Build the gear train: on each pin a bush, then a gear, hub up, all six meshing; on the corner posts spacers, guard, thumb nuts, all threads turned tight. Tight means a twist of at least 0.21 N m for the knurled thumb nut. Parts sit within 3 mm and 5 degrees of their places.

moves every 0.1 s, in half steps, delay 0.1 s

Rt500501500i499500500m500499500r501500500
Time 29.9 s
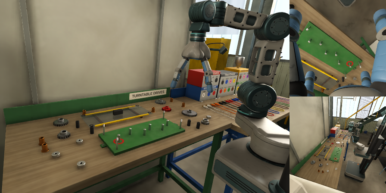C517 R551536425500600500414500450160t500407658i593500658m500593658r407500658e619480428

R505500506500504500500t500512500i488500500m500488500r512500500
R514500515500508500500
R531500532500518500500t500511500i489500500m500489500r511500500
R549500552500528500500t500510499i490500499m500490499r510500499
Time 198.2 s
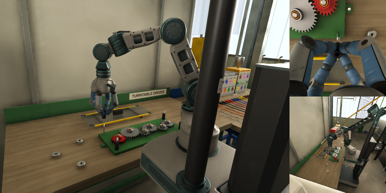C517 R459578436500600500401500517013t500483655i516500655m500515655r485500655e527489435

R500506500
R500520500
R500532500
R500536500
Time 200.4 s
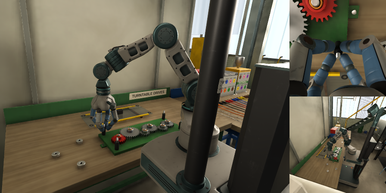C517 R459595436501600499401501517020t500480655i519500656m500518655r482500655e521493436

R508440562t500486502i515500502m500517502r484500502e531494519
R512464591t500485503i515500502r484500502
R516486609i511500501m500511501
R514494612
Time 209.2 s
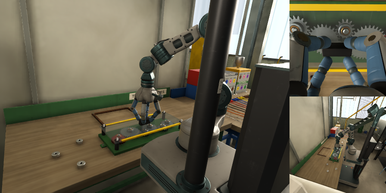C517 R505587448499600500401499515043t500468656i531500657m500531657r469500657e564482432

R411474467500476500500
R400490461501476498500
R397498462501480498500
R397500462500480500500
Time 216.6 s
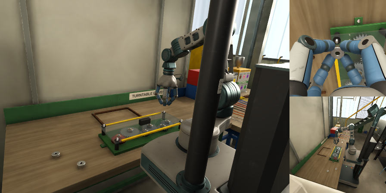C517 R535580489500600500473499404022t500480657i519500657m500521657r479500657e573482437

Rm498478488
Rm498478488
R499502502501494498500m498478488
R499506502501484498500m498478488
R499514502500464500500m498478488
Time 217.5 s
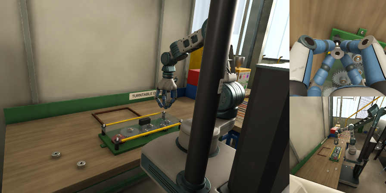C517 R535585489500600500518500402022t500480657i519500657m500521657r479500657e572484439

R498522503500468500500m498478488
R500518500502488501500m498478488
R501516498502496501500m498478488
R501514498m498478488
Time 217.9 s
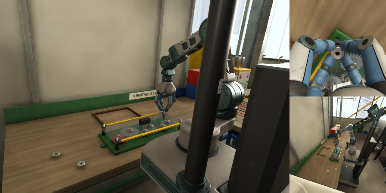C517 R534590489500600500538500408022t500480657i519500657m500521657r479500657e571485441

Rm498478488
Rm498478488
Rm498478488
Rm498478488
R499500502500508500500m498478488
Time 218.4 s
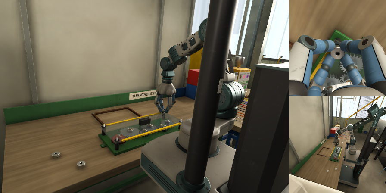C517 R534591489500600501539500408022t500480657i519500657m500521657r479500657e570485441

R499500502500546500500m498478488
R500500500500588500500m497478488
R500500500500612500500m497478488
R500500500500616500500m497478488
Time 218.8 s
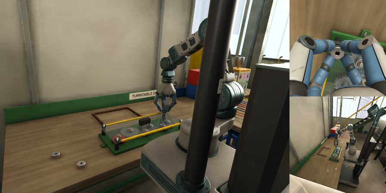C517 R534591489500600500498500400022t500480657i519500657m500521657r480500657e570485441

R500500500502616501500m497478488
R500500500502616501500m497478488
R499500502500616500500m497478488
R499500502500616500500t499513494m497478488
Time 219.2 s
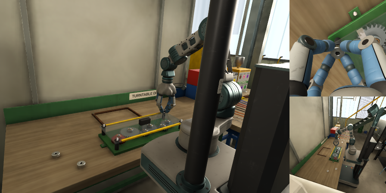C517 R534591489500600501425500434022t500480657i519500657m500521657r480500657e570484441

R499500502500616500500m497478488e500502500
R499500502500616500500m497478488
R499500502500616500500m497478488
R499500502500616500500m497478488
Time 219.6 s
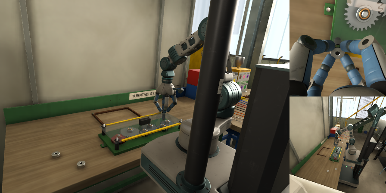C517 R534591489501600500401500510022t500480657i519500657m500521657r480500657e570484441

R499500502502616501500m497478488
R499500502502616501500m497478488
R499500502500616503500m497478488
R499500502499614502500m497478488e504504501
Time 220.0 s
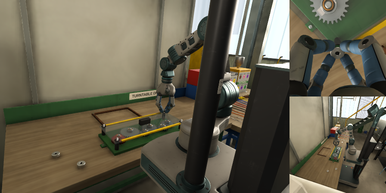C517 R534591489501600501440500580022t500479657i519500657m500520657r480500657e569484442

R499500502500614500500m497478488
R499500502502616501500m497478488
R499500502502616501500m497478488
R500498503500616503500m497478488
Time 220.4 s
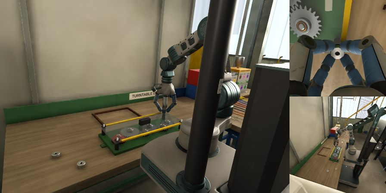C517 R534591489500600501519499598022t500480657i519500657m500520657r479500657e569484442

R500500503499616502500m497478488
R500500503500616500500m497478488
R500498503500616500500m497478489
R500498503502616501500m497478489
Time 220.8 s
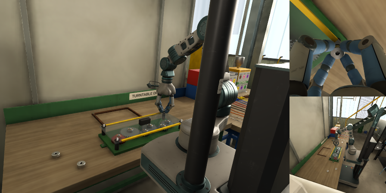C517 R534591489500600500585500553022t500480657i519500657m500521657r479500657e569484442

R502500501502616501500m497478489e504502498
R500498500500616500500t499513494m497478488
R500498500500616500500t499513494i480500489m497478488
R499500502500608500500t499510495i484500492m497483492r518500491
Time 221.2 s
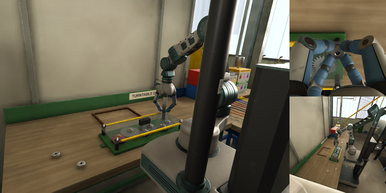C517 R534591489500600500596500473022t500480657i519500657m500521657r479500657e569483442

R500498500502568501500t500503499i495500498m499494498r506500498
Rt500499500i501500500m500501500r499500500
R499500502500500500500t500497500i503500500m500503500r497500500
Rt500495500i505500500m500505500r495500500
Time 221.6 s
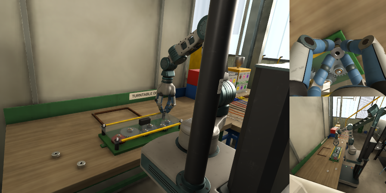C517 R534591489500600501578501438025t500478657i521500657m500522658r478500658e569483442

R500500500500496500500t500488499i512500499m500511499r489500499
R500500500500488500500t500491500i511500500m500511499
R501500498501450498500i508500500m500507500r494500500
R500500500501412498500m500502500
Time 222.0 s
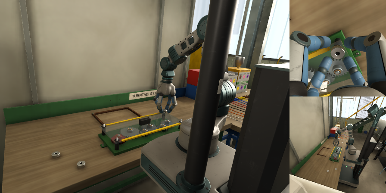C517 R534591489500600500583500444045t500468657i531500657m500532657r468500657e568483442

R500500500498390499500
R500500500498386499500
R500500500500386500500
R500500500500386500500
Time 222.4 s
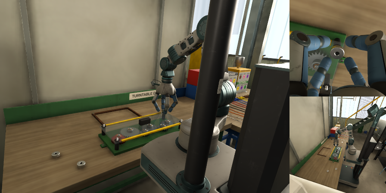C517 R534591489500600500598500518046t500468657i533500657m500533657r468500657e568483442

R500500500500384500500
R500500500498384499500e507506500
R500500500498386499500
R503500500500386500500
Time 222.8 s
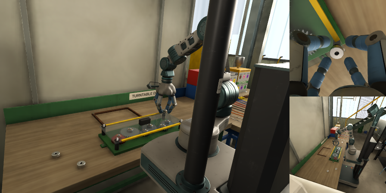C517 R534591489501600500554500584046t500468657i533500657m500533657r468500657e569484442

R499500502500384500500
R500500500500384500500
R501500498500386500500
R500500500500386500500
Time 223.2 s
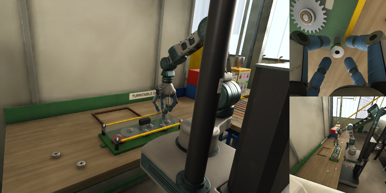C517 R534591489500600500475500597046t500468657i533500657m500533657r468500657e570484442

R499500502501386498500
R498500499501386498500
R498500499498386499500
R500500500498384499500
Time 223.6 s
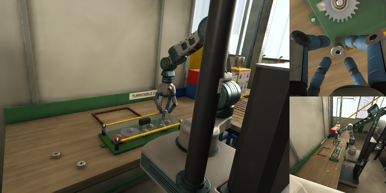C517 R534591489500600501412500548046t500468657i533500657m500533657r468500657e570484442

R500500500500384500500
R500500500501386498500e503504495
R500500500501386498500
R500500500500386500500
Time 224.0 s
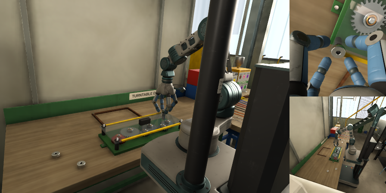C517 R534591489500600500405500468046t500468657i533500657m500533657r468500657e570484442

R500498500500386500500
R500498500500386500500t500504500i496500500m500496500r504500500
R500500500501384498500t500503499i495500498m500495498r506500498
R500500500501384498500t500503500i496500500m500496500r503500500
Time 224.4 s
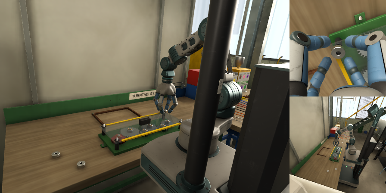C517 R534591489500600500459500409043t500469657i531500657m500531657r469500657e570485442

R500500500500386500500t500504499i493500498m500493498r507500498
R500500500498394499500t500501501i499500501m500499501r500500501
R500500500500430500500t500504499i494500498m500494498r507500498
Rt500498501i502500501m500502501r498500501
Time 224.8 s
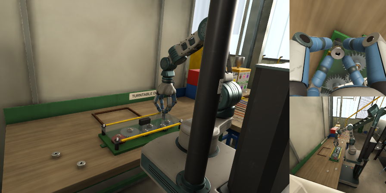C517 R534591489500600500534500406035t500472657i526500656m500527656r474500657e570485442

R500500500500496500500t500499501i502500501m500502501
R500500500t500498501
Rr497500501
Rt500505500i496500501m500496501r504500501
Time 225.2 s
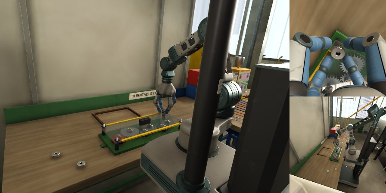C517 R534591489500600500539500408037t500471658i528500657m500528657r473500657e570485442

R501502498500502500500m500496500r504500500
R501502498500504500500t500505500i495500500m500495500r505500500
R500500500500504500500t500505500i494500500m500494500r506500500
R500500500500528500500t500505500i494500500r505500500
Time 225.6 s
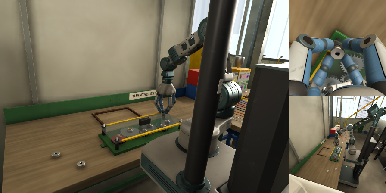C517 R534591489500600500537500407028t500477658i524500658m500524657r476500658e570484442

R500500500500570500500t500505500i495500500m500495500r502500500e503506500
R500500500500602500500t500503499i496500498m500495498r505500498
R500502500500614500500t500508495i488500493m500486493r514500493
R497502500500616500500t500513492i480500488m500478488r522500488
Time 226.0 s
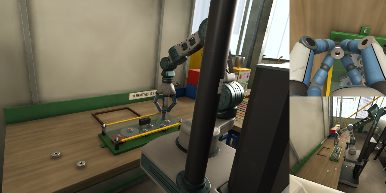C517 R535591489500600500486500401024t500479658i521500658m500522658r478500658e570485442

R498500499500616500500t500515492i478500488m500476487r524500487
R500500500500616500500i478500488m500477487
R499500502500616500500
R499498502500614500500
